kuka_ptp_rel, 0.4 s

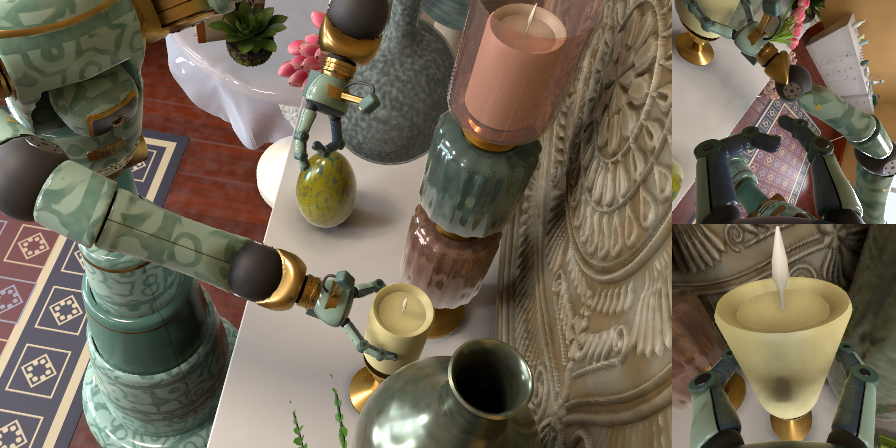R joints 106 -4 -131 60 -17 -15 -122, 592 140 197, 75 63 -23, 64 -77 0, 62, tips 0 -36 96, 0 37 97. L joints 134 60 -113 106 -52 51 -51, 415 132 312, 41 -65 -64, -16 -74 65, 0, tips 0 0 96, 0 -7 72. Torso joints 595. Camera 820 -163 902, -44 38 -81, 58 81 6

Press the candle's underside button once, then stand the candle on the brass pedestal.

R: PTP_REL {A1 -1.10, A2 -0.67, A3 0.34, A4 -1.79, A5 -0.61, A6 0.59, A7 0.05}
R: GRIP(47.1)
L: PTP_REL {A1 -0.01, A2 0.05, A3 0.00, A4 -0.01, A5 0.02, A6 0.02, A7 -0.05}
